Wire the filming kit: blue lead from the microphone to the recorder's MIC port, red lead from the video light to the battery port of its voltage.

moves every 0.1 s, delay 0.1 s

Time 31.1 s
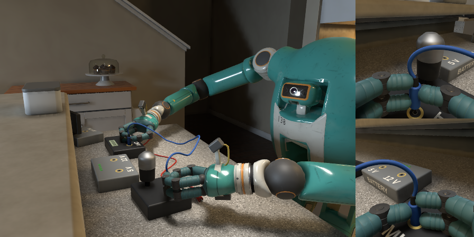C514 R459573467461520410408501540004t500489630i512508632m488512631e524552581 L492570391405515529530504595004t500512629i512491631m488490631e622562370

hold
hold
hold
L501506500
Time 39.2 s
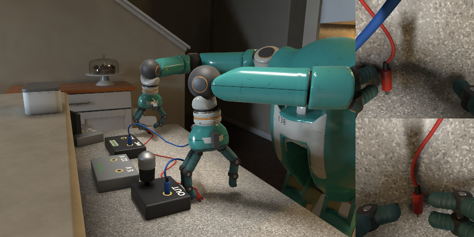C514 R470581526494599515406500465027t500477630i512521631m488521631e515522579 L517579403508600497596493529085t500552646i512450647m488450646e584521381

hold
Lm500498500
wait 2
Lm500498500
L501499500
L504499501
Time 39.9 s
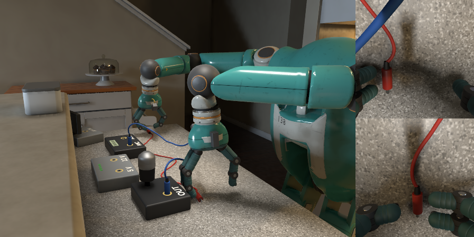C514 R470581526494599515406500465027t500477630i512521631m488521631e515522579 L517578402509600497595493529085t500552646i512450647m488450647e583521381

L507499502
L509500502m500501500
L509500502
L509500503
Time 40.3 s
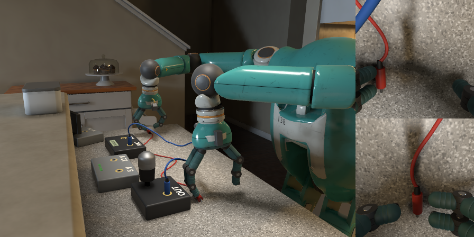C514 R470581526494599515406500465027t500477630i512521631m488521631e515522579 L520578403509600497596493529085t500552646i512450647m488449647e585520380

L508500503
L509501503
L509501503
L509501503i500502500
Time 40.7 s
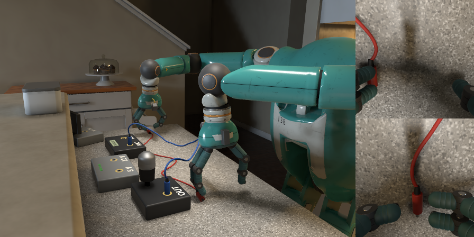C514 R470581526494599515406500465027t500477630i512521631m488521631e515522579 L524578404508600496596493529086t500552646i512448646m488449647e588520377

L507500502
L504500501
hold
hold
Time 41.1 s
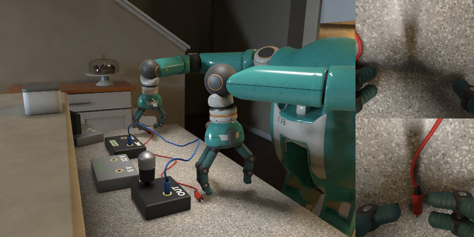C514 R470581525494599515406500465027t500477630i512521631m488521631e515522579 L527578405509600497595493529085t500552646i512450646m488449647e589521375

L500498500
L498492500
L494485499501499501500
L484483496501498501500
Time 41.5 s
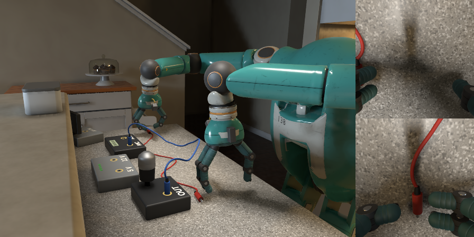C514 R470581525494599515406500465027t500477630i512521631m488521631e515522579 L526576405508600497595493529085t500552646i512450646m488449647e589520376

L475486493500497500500
L479496495
L488506497499499500500
L495507498499499500500
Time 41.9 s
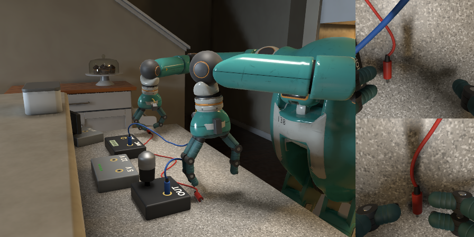C514 R470581526494599515406500465027t500477630i512521631m488521631e515522579 L518572403509600498594493532085t500552646i512450646m488449647e584517380

L499502499
hold
hold
hold
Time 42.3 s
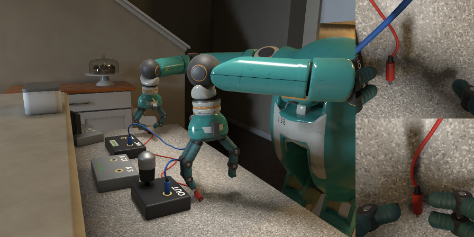C514 R470581525494599515406500465027t500477630i512521631m488521631e515522579 L517573403509600497594493533085t500552646i512450646m488449647e583518382

L501502499500502500500
L501504499500503500500
L501506499499503500500
L500506499
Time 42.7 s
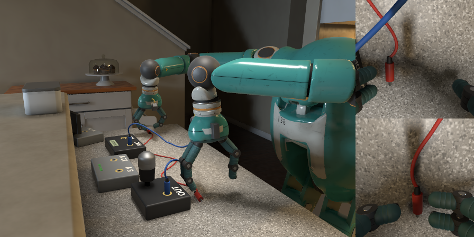C514 R470581526494599515406500465027t500477630i512521631m488521631e515522579 L517574402508600497595493530085t500552646i512450646m488449647e583518381

L500506500
L500506500
L500506500
L500506500
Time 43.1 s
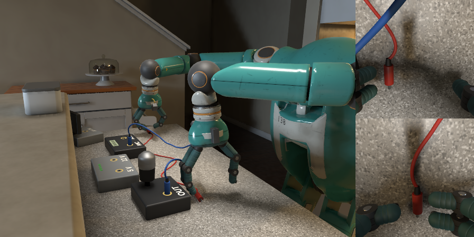C514 R470581526494599515406500465027t500477630i512521631m488521631e515522579 L517577402508600496595493529085t500552646i512450646m488449647e583519381

L500506500
L500505500
L500505500
L500500500
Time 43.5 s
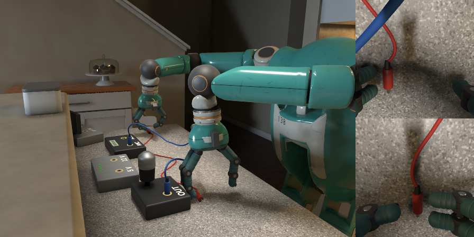C514 R470581526494599515406500465027t500477630i512521631m488521631e515522579 L517579402508600496595494529085t500552646i512450646m488450647e584520381

Lm500499500
Lm500498500
hold
hold
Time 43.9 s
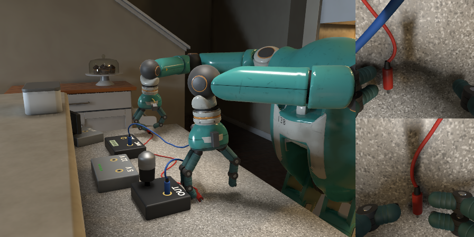C514 R470581526494599515406500465027t500477630i512521631m488521631e515522579 L517579402508600496595493529085t500552646i512450646m488450647e583520381

hold
L500499499
L501499500
L504499501
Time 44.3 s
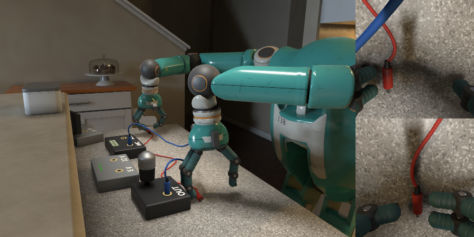C514 R470581526494599515406500465027t500477630i512521631m488521631e515522579 L517578402508600496595493529085t500552646i512450646m488450647e584520381

L507500502
L509500502
L509500502m500501500
L508500503
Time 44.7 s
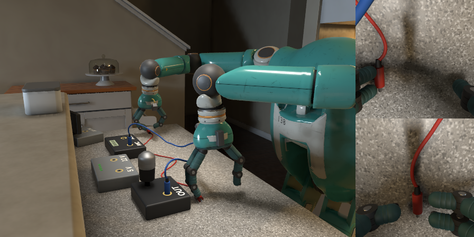C514 R470581526494599515406500465027t500477630i512521631m488521631e515522579 L520578403508600496595493529085t500552646i512450646m488449647e585520379

L508500503
L509500503
L509501503
L509501503
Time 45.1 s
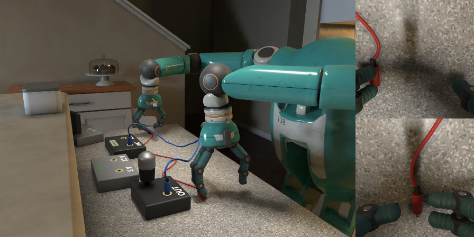C514 R470581526494599515406500465027t500477630i512521631m488521631e515522579 L524578404508600496595494529085t500552646i512449646m488450647e588520377

L508501502
L505501501i500501501
hold
hold
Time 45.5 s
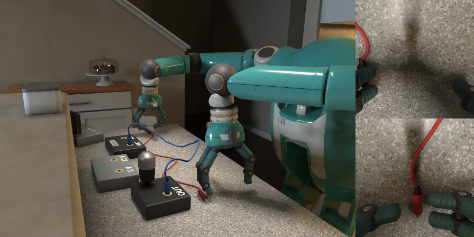C514 R470581526495599515406500465027t500477630i512521631m488521631e515522579 L527578405508600496595494529085t500552646i512449647m488450647e590520375

hold
hold
hold
L499493500501500500500
L497487499
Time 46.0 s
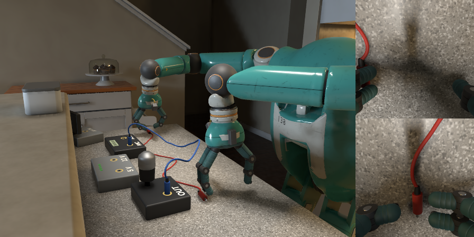C514 R470581526494599515406500465027t500477630i512521631m488521631e515522579 L527578405508600496595493529085t500552646i512449647m488450647e589520375

L489484496501501500500
L482486494500502500500
L484495495
L491504497
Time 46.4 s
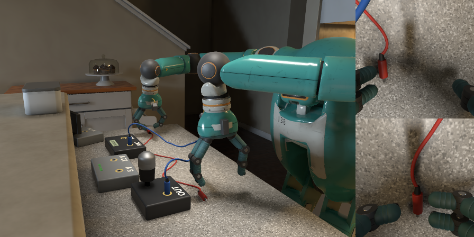C514 R470581526494599515406500465027t500477630i512521631m488521631e515522579 L521572403508600497596493528085t500552646i512449647m488450647e587517378

L496506498
hold
hold
hold
hold
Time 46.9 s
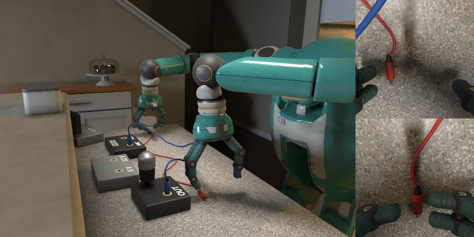C514 R470581525494599515406500465027t500477630i512521631m488521631e515522579 L520573403508600497596493528085t500552646i512449647m488450647e585518379

L500502501500498500500
L500504501500495500500
L500506501500495500500
L500506501
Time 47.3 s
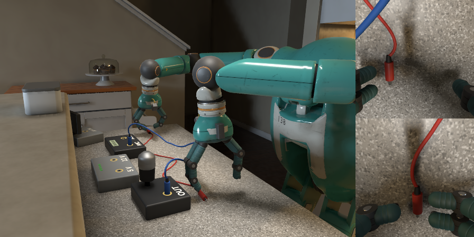C514 R470581526494599515406500465027t500477630i512521631m488521631e515522579 L520575403508600497595493532085t500552646i512449647m488450647e585518379

L500506501
L500506500
L500505500
L500505500
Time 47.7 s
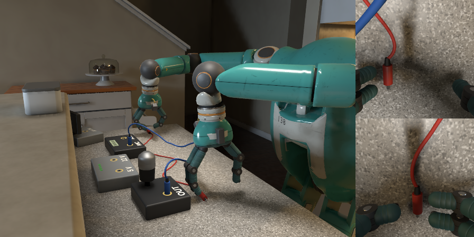C514 R470581526494599515406500465027t500477630i512521631m488521631e515522579 L520577403508600497594493533085t500552646i512449647m488450647e585520379

L500506500
L500506500
L500505500
L500505500
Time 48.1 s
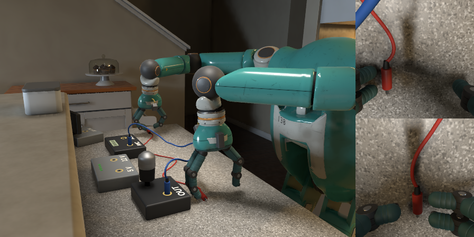C514 R470581526494599515406500465027t500477630i512521631m488521631e515522579 L520580403508600497594493533085t500552646i512449647m488450647e585521380

L500504500
L500503500
L500503500
L500504500
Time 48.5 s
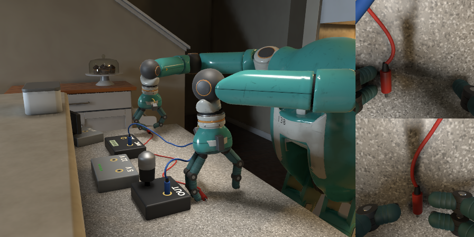C514 R470581526494599515406500465027t500477630i512521631m488521631e515522579 L520581403508600497594493533085t500552646i512450647m488450647e585522380

L500500500
Li500499500
hold
hold
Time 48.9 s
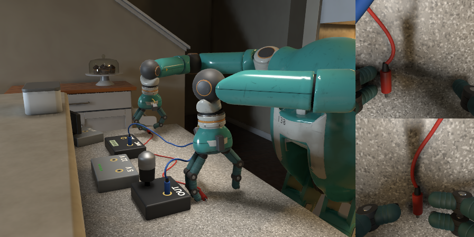C514 R470581526495599515406500465027t500477630i512521631m488521631e515523579 L520581403508600497594493533085t500552646i512450647m488450647e585522379

R500499500
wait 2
L503500501
L507500502
L509500503
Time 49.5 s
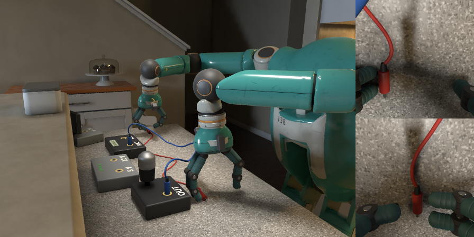C514 R470581526494599515406500465027t500477630i512521631m488521631e515522579 L521581404508600497594493533085t500552646i512449647m488450647e585522379

L509500503
L509500503
L509500503
L509501503
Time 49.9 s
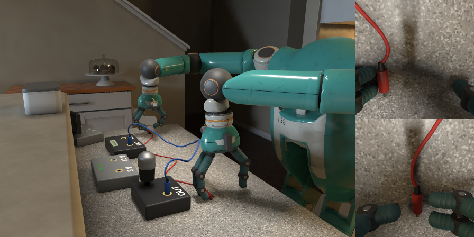C514 R470581526494599515406500465027t500477630i512521631m488521631e515522579 L525581405508600497594493533085t500552646i512449647m488450647e588522377

L508501503
L505500502i500501500
L502500501
hold
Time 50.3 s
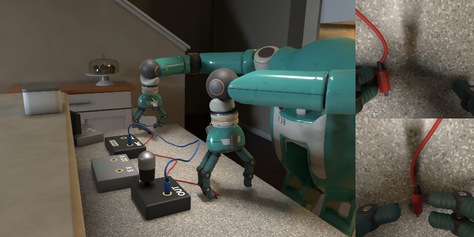C514 R470581526494599515406500465027t500477630i512521631m488521631e515522579 L527581406508600497594493533085t500552646i512449647m488450647e590522375

hold
L500499500t500493499i500508500m500507499
L500497500499499500500t500488493i500512493m500512493
L499493500i500512492m500512491
